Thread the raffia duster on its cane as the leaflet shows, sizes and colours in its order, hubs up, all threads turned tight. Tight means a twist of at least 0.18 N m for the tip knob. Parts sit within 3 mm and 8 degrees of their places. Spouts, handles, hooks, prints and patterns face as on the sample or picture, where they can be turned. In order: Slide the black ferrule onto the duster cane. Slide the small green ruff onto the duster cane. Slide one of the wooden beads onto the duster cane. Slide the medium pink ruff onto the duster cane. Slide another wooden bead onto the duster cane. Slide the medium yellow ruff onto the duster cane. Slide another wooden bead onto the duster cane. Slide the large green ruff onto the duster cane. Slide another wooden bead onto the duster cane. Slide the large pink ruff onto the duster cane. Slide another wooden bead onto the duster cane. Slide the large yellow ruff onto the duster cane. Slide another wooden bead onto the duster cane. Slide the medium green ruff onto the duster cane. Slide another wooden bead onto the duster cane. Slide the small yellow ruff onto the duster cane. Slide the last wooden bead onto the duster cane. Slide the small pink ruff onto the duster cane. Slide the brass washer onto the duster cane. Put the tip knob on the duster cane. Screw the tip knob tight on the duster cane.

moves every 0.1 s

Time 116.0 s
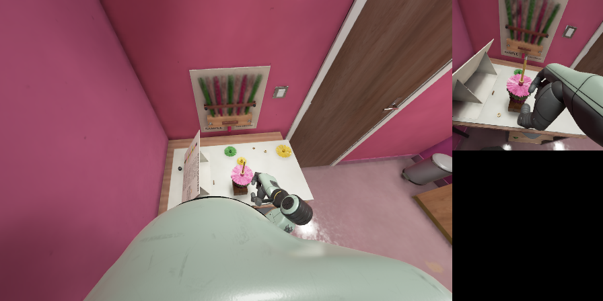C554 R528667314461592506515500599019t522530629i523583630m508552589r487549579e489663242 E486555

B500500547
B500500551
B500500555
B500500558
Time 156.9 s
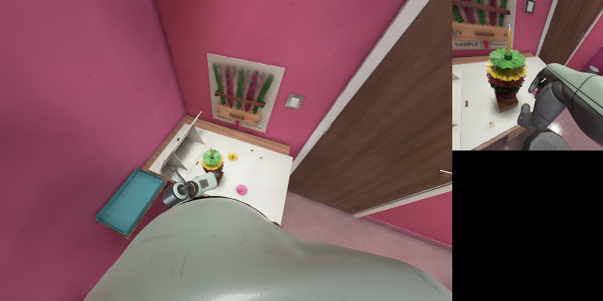C554 R472685332488593535594500533018t522530629i523583630m508552589r486548579e502663235 E486555

R504552503499517500500
R498549507499517500500
R491545512498517500500
R484540515498517500500
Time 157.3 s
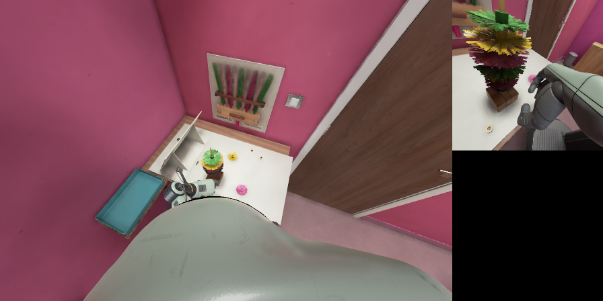C554 R470706336497593536600500507018t522530629i523583630m508552589r486548579e497663241 E486555

R479533518499517500500
R476527520499516500500
R474522520499515500500
R472518521499513501500
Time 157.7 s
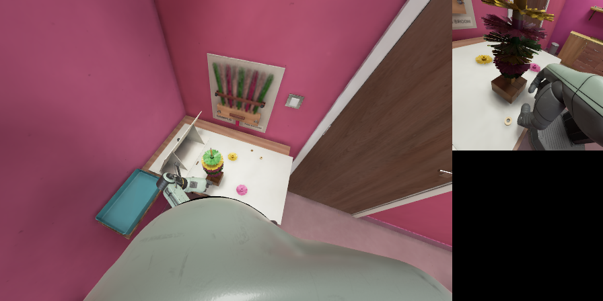C554 R460718345506594535598500483018t522530629i523583630m508552589r486548579e483662259 E486555

R474517520499512501500
R478518516499510500500
R482520514499508501500
R487521510499507501500
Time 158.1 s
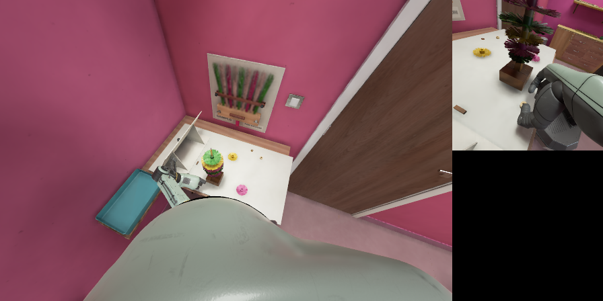C554 R451727352511594533595500468018t522530629i523583630m508552589r486548579e469656274 E486555

R496522505
R501519500500501501500
R502510499
hold
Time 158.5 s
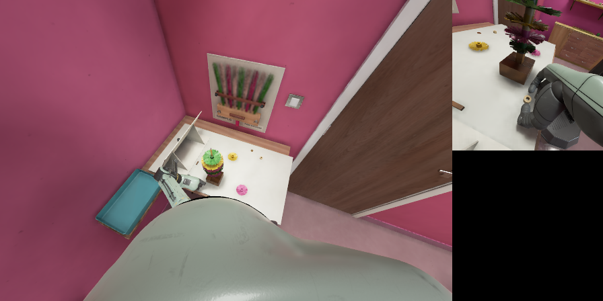C554 R451733353512594532594500465018t522530629i523583630m508552589r486548579e466654279 E486555

hold
hold
R503505498
R506510496i500499500
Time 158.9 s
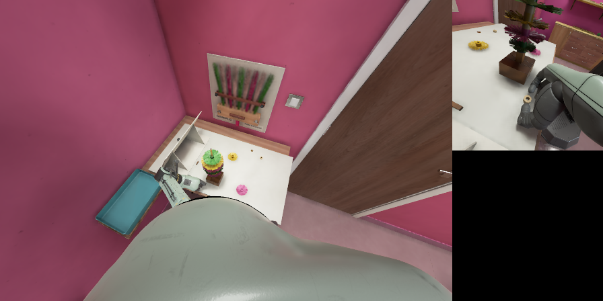C554 R452735352512594532594500466018t522530629i523583630m508552589r486548579e466654278 E486555

R505511497t500504500i500495500
R502509499t500507500i501492500
R500505500t500510500i501495500
Ri501495500
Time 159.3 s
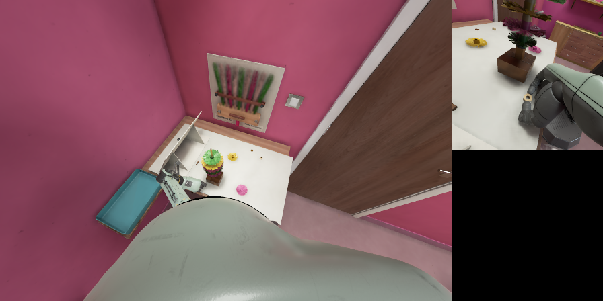C554 R452738352511594532594500466007t523538629i524576630m508552589r486548579e466654278 E486555

Rt500497500i500499500
Rt500495499i500497499m500500499r500501499
Rt500498499i500496498m500500496r500500496
R500501500t500501499i501496499
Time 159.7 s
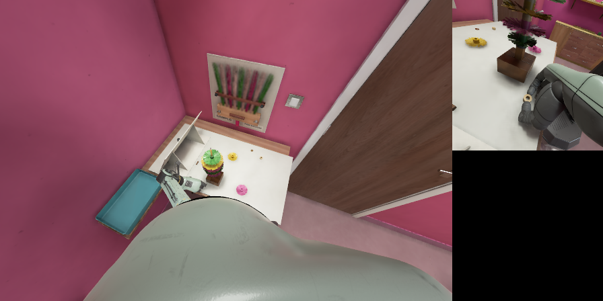C554 R452738351511594532594500466008t523535628i524573630m508552588r486549578e466654278 E486555

Rm500500496r500500496
R500498500t500501500i500498500m500500496r500500497
R501487499500499500500m500500496r500501497
R501475497500498500500t500501500
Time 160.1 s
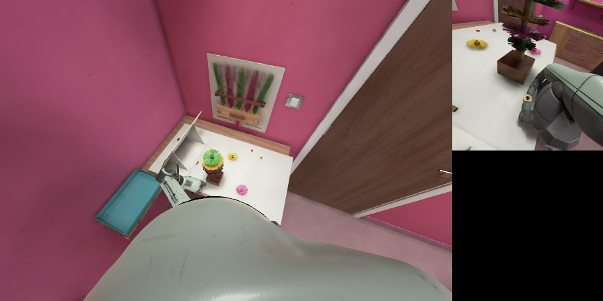C554 R453734351511594532594500467007t523536628i524572630m508552582r486549573e468655277 E486555

R502471492500495500500t500502500i501497500m500501498r500501498
R504472486500491499500t500503499i501497499r500501498
R505473483500489499500i501496499m500501498r500501498
R506472481500487500500t500504499i500496498m500500497r500501498
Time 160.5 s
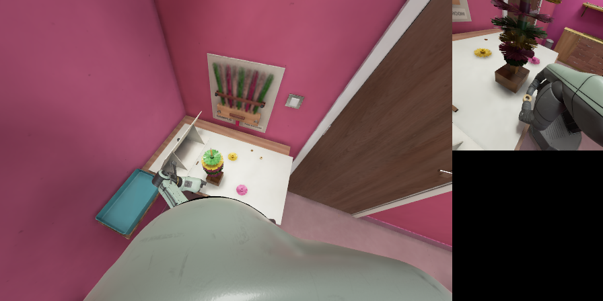C554 R454721345506594533598500480006t523537628i525572630m508554579r486550571e475659267 E486555

R507472478500484500500t500504499i500495498m500500497r500501498
R508470477500482500500t500505498m500500497r500501498
R507467480501482499500t500506498i501494498r500501498
R506464483501482499500
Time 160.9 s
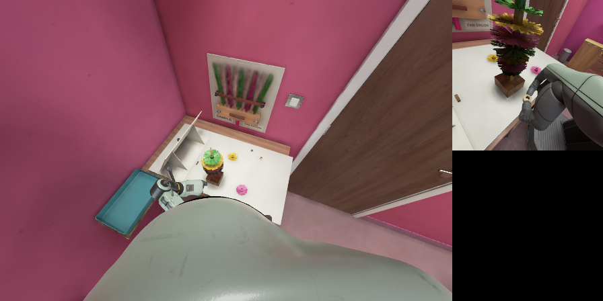C554 R456707336498594534600500507006t522537628i524571631m508554576r486552568e487663252 E486555

R504463486500481500500
R503460491500481500500
R503457495500481500500
R501455500500481500500
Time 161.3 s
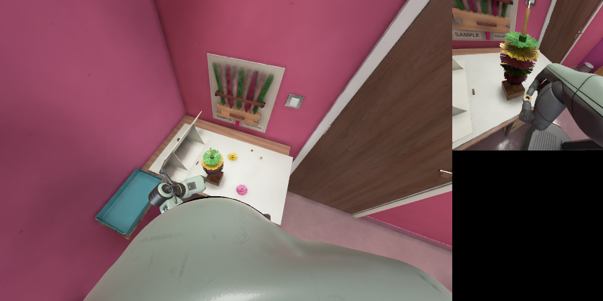C554 R457689332487594531594501535006t522537628i524571631m508553576r486552568e496663244 E486555

R500452505501482500500
R500451509501482499500
R501451514500481499500
R505454518500481500500
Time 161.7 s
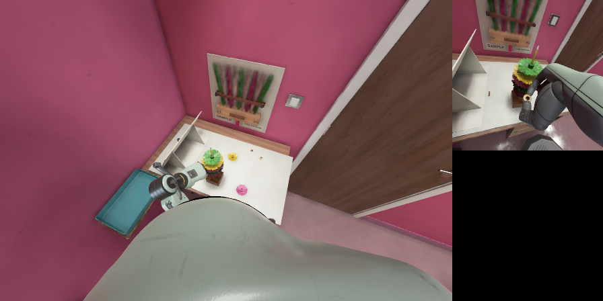C554 R457668336479594526580501561006t522537628i524571631m508553576r486552568e494663245 E486555

R510459520501482500500
R514466522501482500500
R518471523501483500500
R521477524501484500500
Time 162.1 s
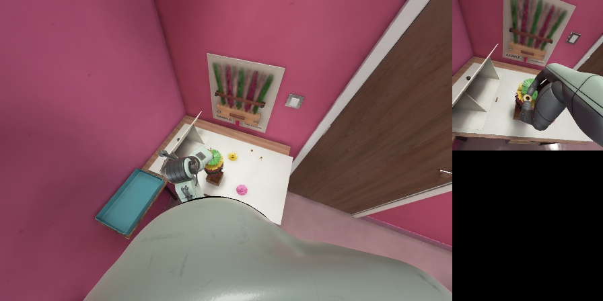C554 R464653346473594520560500580006t522537628i524571631m508553576r486552568e490663253 E486555

R522482524500485500500
R524487524500485500500
R526490524501486500500
R524493521501488500500i501493496m500501500
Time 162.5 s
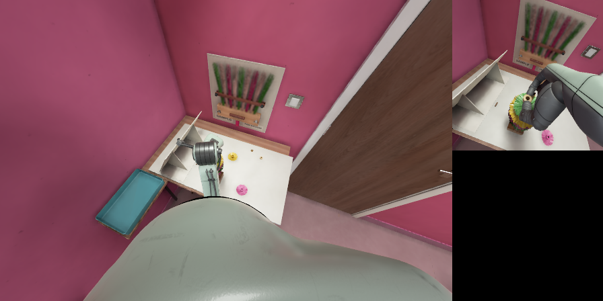C554 R475648356469594513541501591006t522537628i524571631m508554576r486552568e491662263 E486555

R520494518501490500500
R514497512501494500500
hold
hold
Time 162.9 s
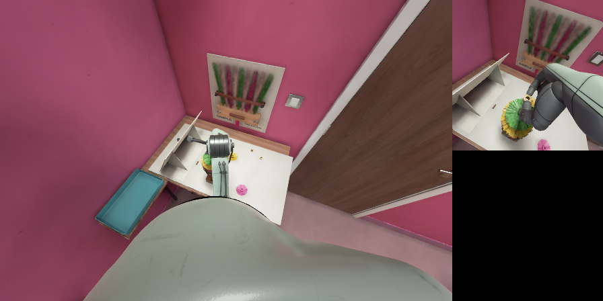C554 R480647360467594511533500594006t522537628i524571630m508554576r486552568e493661269 E486555

Rt501504499i501495498
Rt501502500i501497499m500499501r500500501
R501501500m500499503r500499502
R501506501r500499503
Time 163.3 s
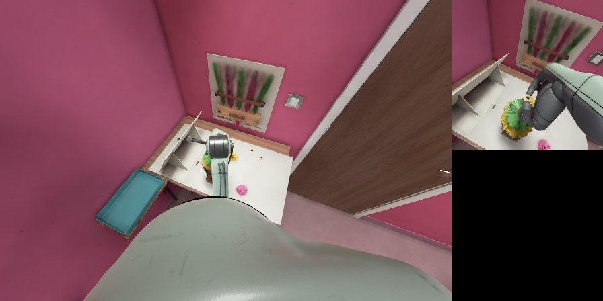C554 R480647360468594512534500594007t523536629i525571631m508553578r486551569e493661268 E486555

R501512501t500503499m500500503
R501515500
R500516500500500501500m500499502r500499502
R500518500501500503500
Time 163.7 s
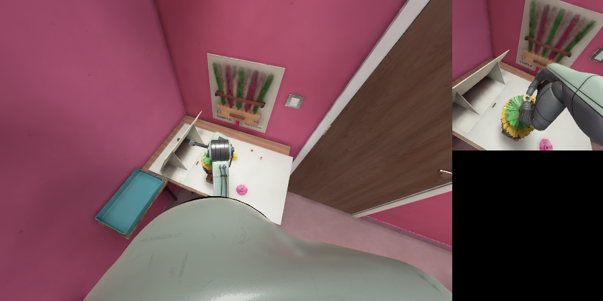C554 R480654360467594511533500594006t523536629i525571631m508553581r486550572e494662264 E486555

R501521500502500504500
R500521499502500505500
R500521499502500504500t500502499i500498499
R500517500501500502500t500501500i500499500
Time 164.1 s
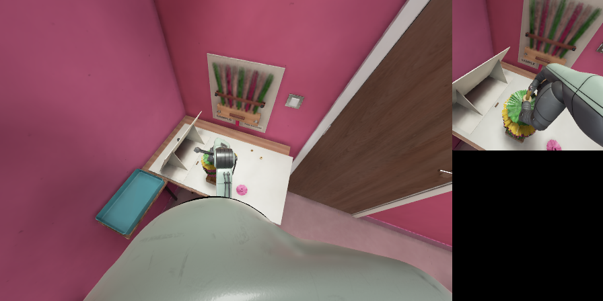C554 R480663360461591513533500594006t523536629i524571631m508552581r486550572e494663254 E486555

R500513500500500501500t500499500i500501500
R500507500
Rt500499500i500501500
Rt500498500i500501500
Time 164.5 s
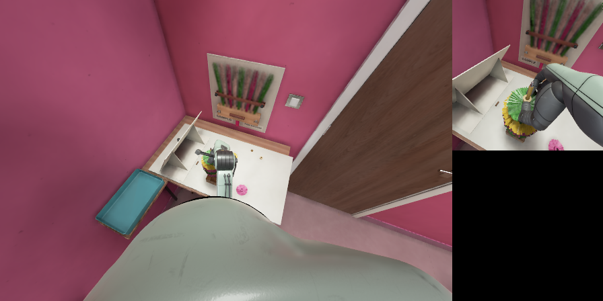C554 R480666360460591514533500594008t523535629i524572631m508552581r486550572e494663251 E486555

Rt500496500i500504500
Rt500495500i499508500m500500503r500499502
Rt500497500m500500506r500499505
Rt499502500i499502500m500500506r500499506
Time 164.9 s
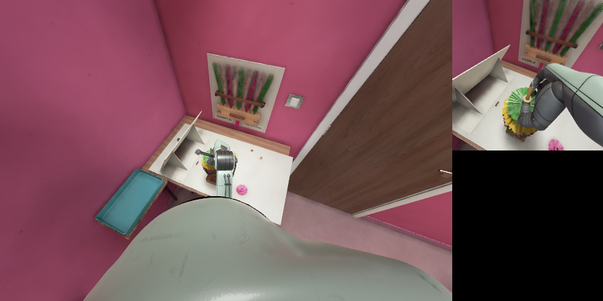C554 R480666360460591514533500594017t523530629i524580631m508552585r486549576e494663251 E486555

R507498498t499500499i499503499m500500505
R517494495t499499499
R528496498500497500500t500498500r500500501
R536503507500492500500
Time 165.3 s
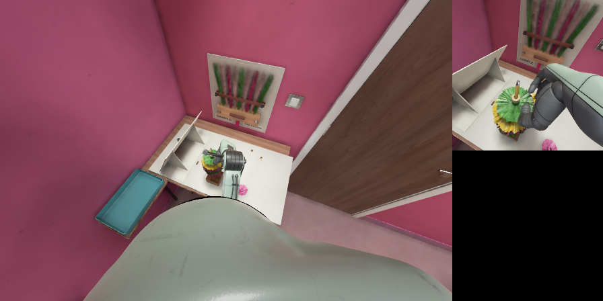C554 R487664359460591513531500595018t522530629i523582630m508552589r486548579e495663252 E486555

R537513518500488500500i500501500m500500501r500500501
R533522528500486499500
R526529532500486499500
R519534531500488499500
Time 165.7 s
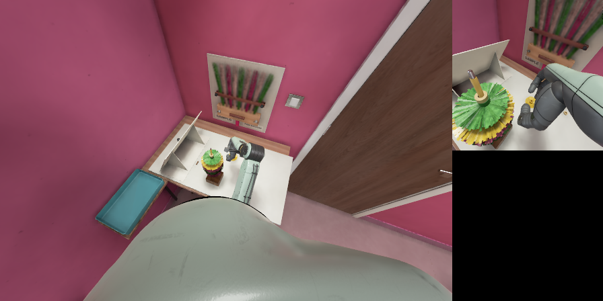C554 R502675371458591503509501600018t522530629i523583630m508552590r486548580e500661263 E486555

R512537529500491499500
R506540527501493499500
R504542527501496498500
R503543526501498498500
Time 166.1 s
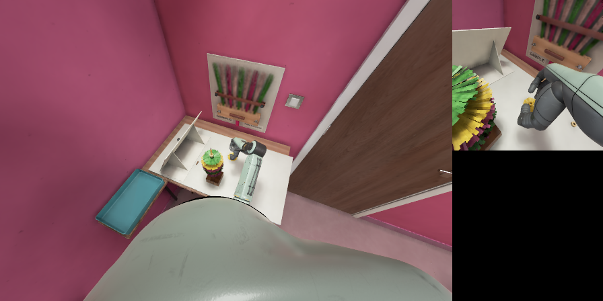C554 R506691382459591499499501600019t522530629i523583630m508552590r486548580e504659273 E486555

R503543525501500499500
R505543524501503499500
R506543524501506498500
R506544523500507498500
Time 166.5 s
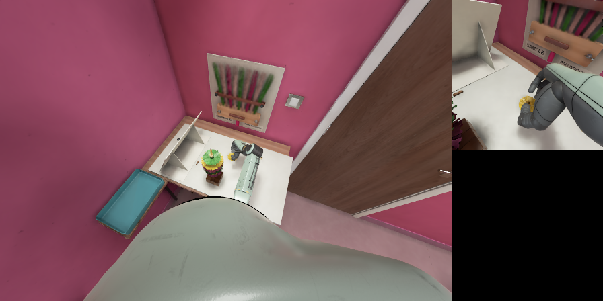C554 R509712394460592501503501600019t522530629i523583630m508552590r486548580e507656281 E486555

R505542520500507499500
R503539516501506499500
R502534512501504498500
R500527507
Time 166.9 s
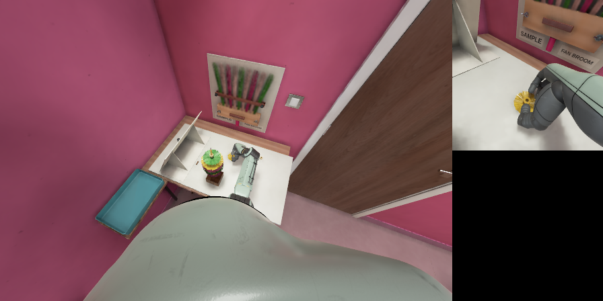C554 R511727400460592503510501600019t522530629i523583630m508552590r486548580e509652289 E486555

R499516504501501499500
R499507501
hold
hold
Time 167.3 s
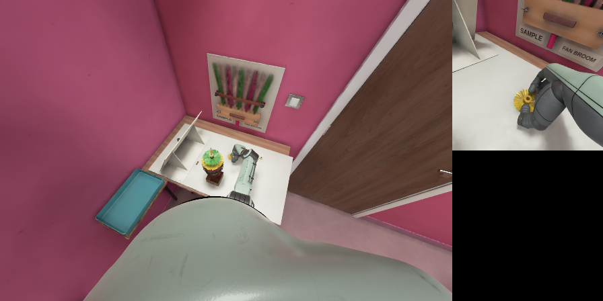C554 R511731401461592504510500599019t522530629i523583630m508552590r486548580e509651291 E486555

R500501500
R500505504
R501509507t500502499i500499500
R501511505t500506500i500495501
